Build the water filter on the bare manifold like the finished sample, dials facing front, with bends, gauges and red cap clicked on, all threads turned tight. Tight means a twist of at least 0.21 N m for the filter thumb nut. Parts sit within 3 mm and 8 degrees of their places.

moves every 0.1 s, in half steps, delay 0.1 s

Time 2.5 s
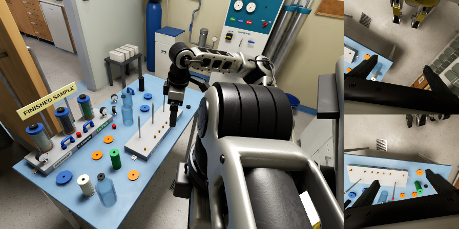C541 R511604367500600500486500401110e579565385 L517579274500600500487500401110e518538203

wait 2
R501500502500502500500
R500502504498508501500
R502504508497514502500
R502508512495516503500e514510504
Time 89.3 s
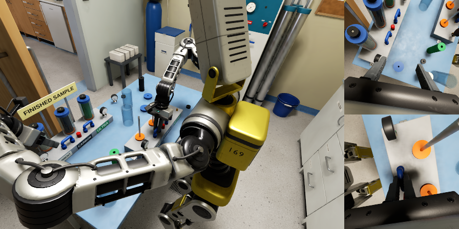C541 R494660398489597479411500546011e527583472 L403625345515588545595500469072e455577280

R500518500
R500520500
R500526500
R500526500
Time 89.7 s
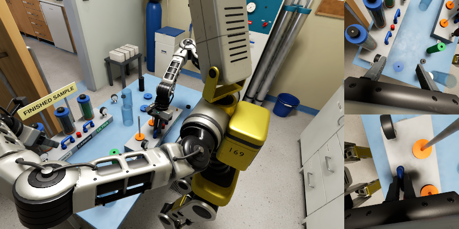C541 R494662398489597478411500546011e527584472 L403625345515588545595500469072e455577280

R500524500
hold
hold
R500516500
R500508500
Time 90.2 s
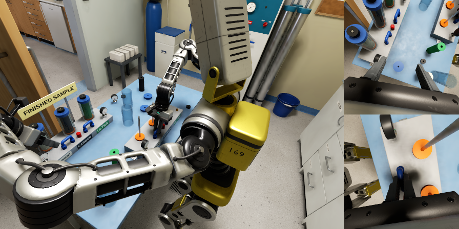C541 R494662398488597478411500546011e527584473 L403625345515588545595500469072e455577280

R500504500
R500498500502500499500
R500496500
R500494500
R500492500
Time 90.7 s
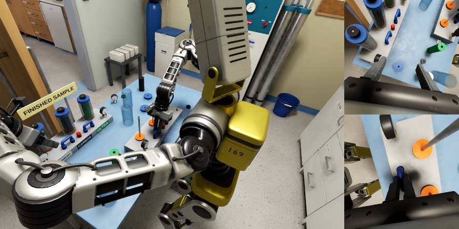C541 R494662398489597478411500546011e527584472 L403625345515588545595500469072e455577280

hold
hold
R500500500
hold
hold
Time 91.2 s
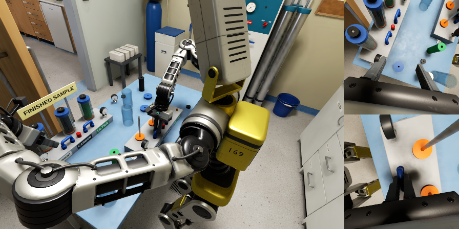C541 R494662398489597479411500546011e527584472 L403625345515588545595500469072e455577280

hold
hold
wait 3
R500500500500500500513
hold
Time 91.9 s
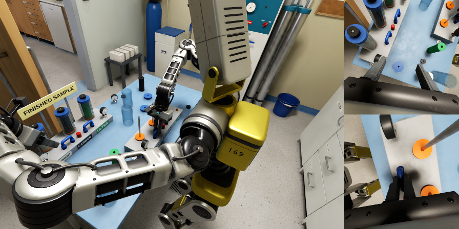C541 R494662398489597479411500546025e527584472 L403625345515588545595500469072e455577280

hold
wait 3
R500482500
R500460500
R500434500498500501500
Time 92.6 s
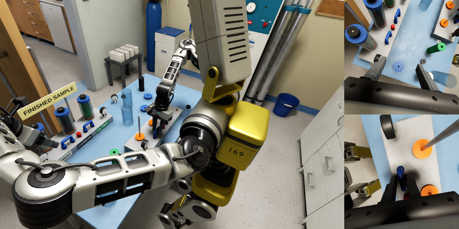C541 R494659398489597479411500546024e528582473 L403625345515588545595500469072e455577280

R499414498495500503529
R497404495493500504500
R491406489492500502500e522458499
R474418473494500501500
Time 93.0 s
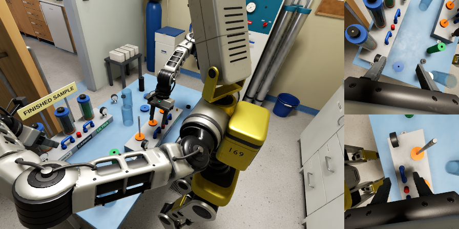C541 R494640397487596475411500546053e534573474 L403625345515588545595500469072e455577280

R456436458495500503500
R442460441493500504500
R433478432493500504500
R428496428493500504500
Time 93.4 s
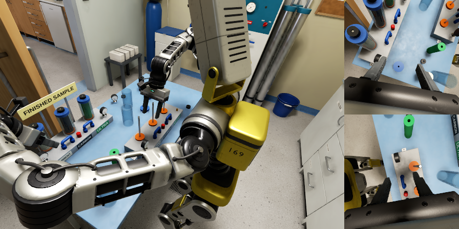C541 R483628387485594470411500546053e524569465 L403625345515588545595500469072e455577280

R427508426491500505500
R428520428491500505500e443516438
R429530430491500505500e447522438
R433542432491500505500e451534440
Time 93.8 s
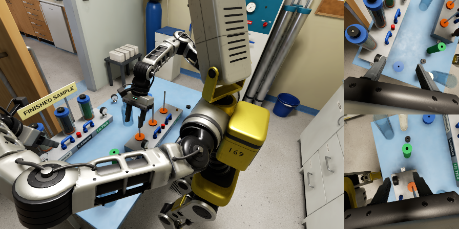C541 R467630371483592465411501546053e511573451 L403625345515588545595500469072e455577280

R437550437491500505500e456540442
R444560444492500507500
R455568456494500506500
R472558474495500503500
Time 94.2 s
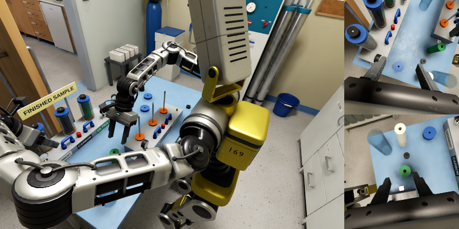C541 R454641358480589460411500545053e502582440 L403625345515588545595500469072e455577280

R489542492
R497522499
R500508500
hold
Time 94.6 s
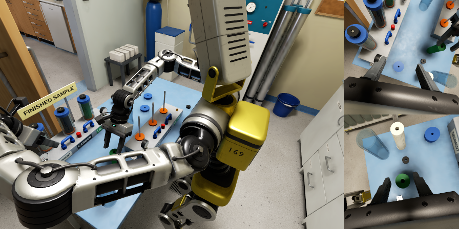C541 R452649355479589458411501545053e501586438 L403625345515588545595500469072e455577280

hold
R501512502
R501526502
R503536501
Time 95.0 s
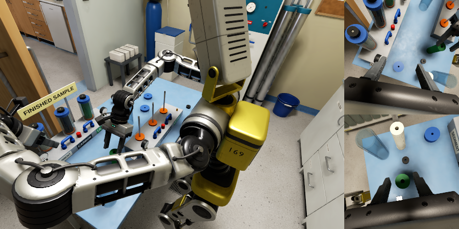C541 R452651356479589458411500546053e501587438 L403625345515588545595500469072e455577280

R502540499498500501495
R500534500
R500524500
hold
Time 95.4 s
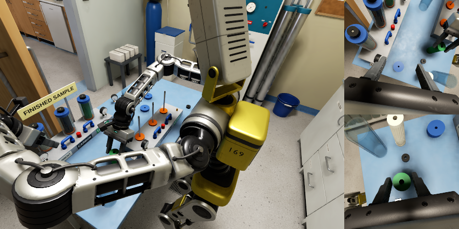C541 R452658356479588458411500545048e500591438 L403625345515588545595500469072e455577280

hold
R500500500
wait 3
R500500500500500500483
hold
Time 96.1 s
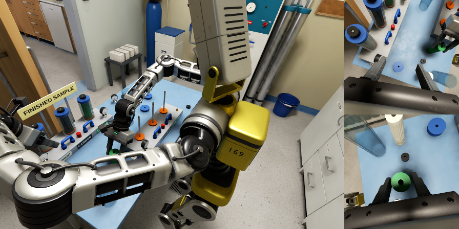C541 R452659356479588458411500545046e500592438 L403625345515588545595500469072e455577280

hold
hold
R500490500
R500472500
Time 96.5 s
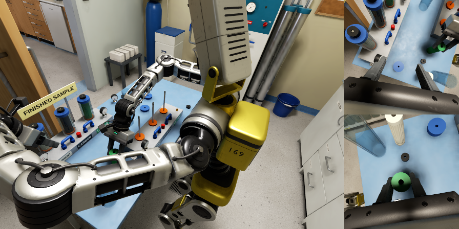C541 R452658356479588458411500545038e500591438 L403625345515588545595500469072e455577280

R500444500
R500416500
R501398502
R501392502
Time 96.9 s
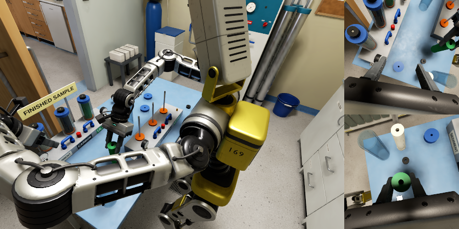C541 R452642356478588458411500546038e502583439 L403625345515588545595500469072e455577280

R508396514
R519406538
R531420560
R539434574
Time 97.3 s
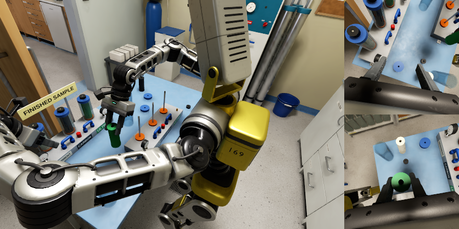C541 R456621363478588458411500546038e508573447 L403625345515588545595500469072e455577280

R547446584e557474574
R548454590
R549462592
R550468594
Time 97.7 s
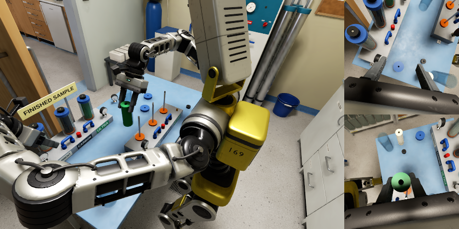C541 R467610382478588458411500546038e522570463 L403625345515588545595500469072e455577280

R549474596
R550478598
R553482599
R553486599e590516551
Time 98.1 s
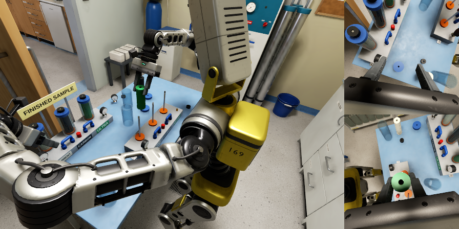C541 R478604403478588458411500546038e539573477 L403625345515588545595500469072e455577280

R551490600
R551494600
R553500599
R551506600
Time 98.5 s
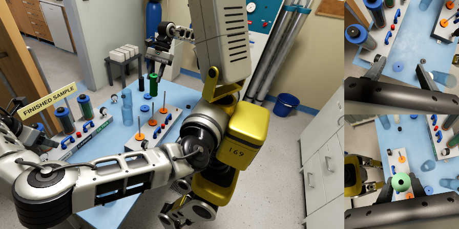C541 R490603425478588458411500546038e559578485 L403625345515588545595500469072e455577280

R548516595
R544530588
R533538564
R518540533
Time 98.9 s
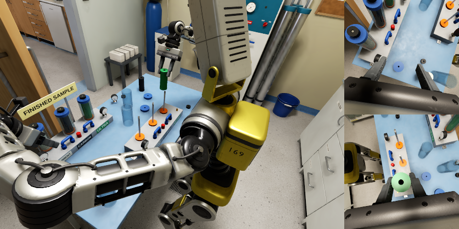C541 R500608443478588457411500545038e576586487 L403625345515588545595500469072e455577280

R506530510
R499514503
hold
hold
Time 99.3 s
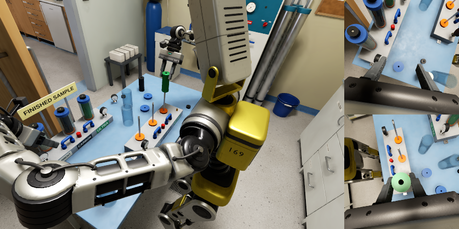C541 R500612445479588458411500545038e577587487 L403625345515588545595500469072e455577280

hold
R500500500
R500506500
R499510498
R499508498
R500508500
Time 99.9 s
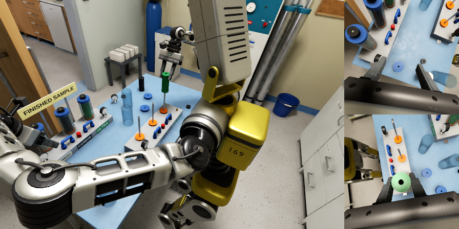C541 R500613444479588458411500545038e578588487 L403625345515588545595500469072e455577280

R501510502
Re506494499
R502502499
hold
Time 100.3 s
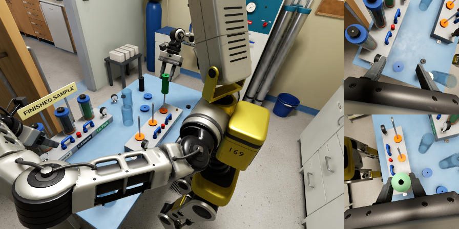C541 R500615444479588458411500545038e579587487 L403625345515588545595500469072e455577280

R500500500
hold
R500508500
R500522500
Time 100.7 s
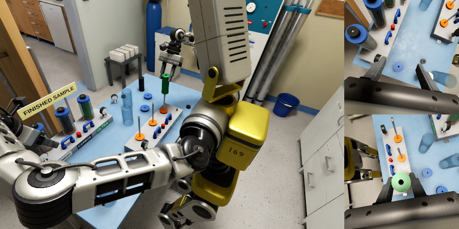C541 R500616444479588458411500545038e579588487 L403625345515588545595500469072e455577280

R500546500
R500570500
R500584500
R500588500
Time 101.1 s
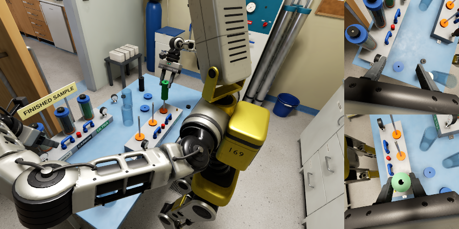C541 R500630444479588458411500545038e581592487 L403625345515588545595500469072e455577280

R500584500
R500574500
R500554500
R501530502
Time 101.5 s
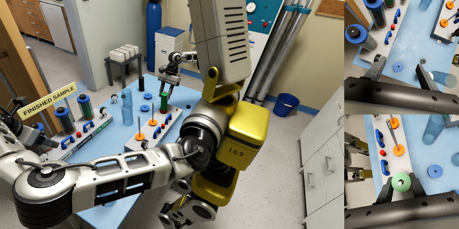C541 R500646444479588458411500545038e582596487 L403625345515588545595500469072e455577280

R501512502
R500504500
hold
hold
R500502500500500500510
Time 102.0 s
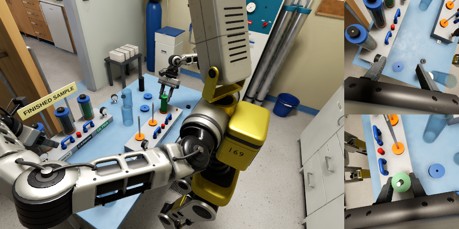C541 R500647444479588458411500545038e582596487 L403625345515588545595500469072e455577280

hold
hold
hold
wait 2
R500482500
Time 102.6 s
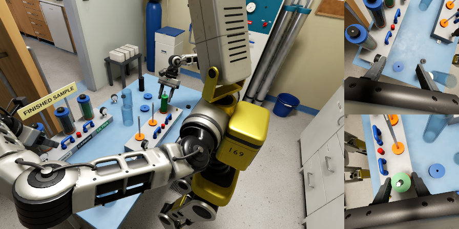C541 R500647444478588458411500545048e582596487 L403625345515588545595500469072e455577280

R498462501500502500500
R495438507500506500500
R491424517500512500505
R476426539500518500500e493476499
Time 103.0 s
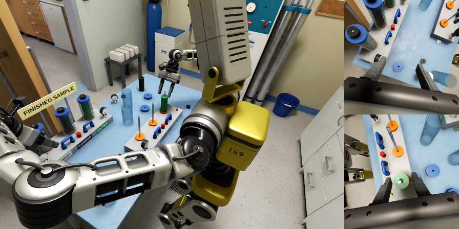C541 R499635446476588459413500550053e582594487 L403625345515588545595500469072e455577280

R459442562500520500500
R448462579500522500500
R441480588500524500500
R441494592500524500500
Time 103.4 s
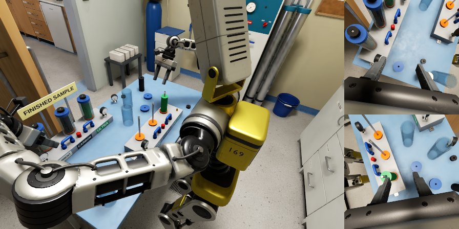C541 R489626463470588463423500564053e576591487 L403625345515588545595500469072e455577280

R441506592500522500500
R440514593500524500500
R440520593503524501500e451496498
R441528592503524501500
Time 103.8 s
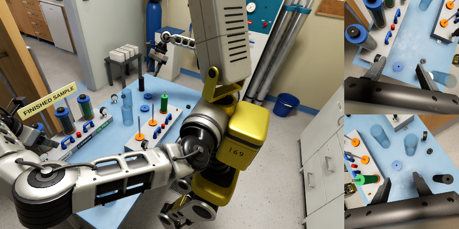C541 R476628483464588469435501576053e566590487 L403625345515588545595500469072e455577280

R443532591503524501500
R445542590502524499500
R445548586500524500500
R451558577501524502500
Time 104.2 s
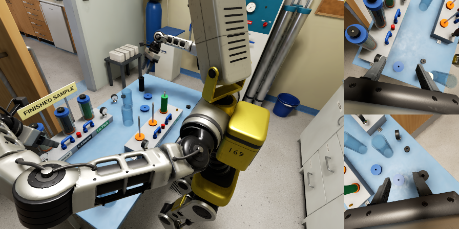C541 R464636503460588475450501587053e551593485 L403625345515588545595500469072e455577280

R459564566503522501500
R473558542503516501500
R487546518503510501500
R497524506
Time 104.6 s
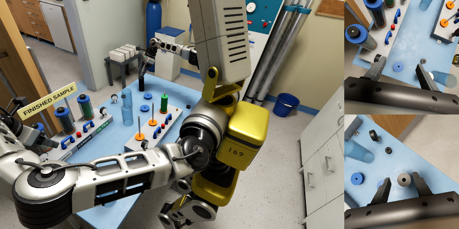C541 R458648512457588481461500592053e542598482 L403625345515588545595500469072e455577280

hold
R500502500
hold
hold
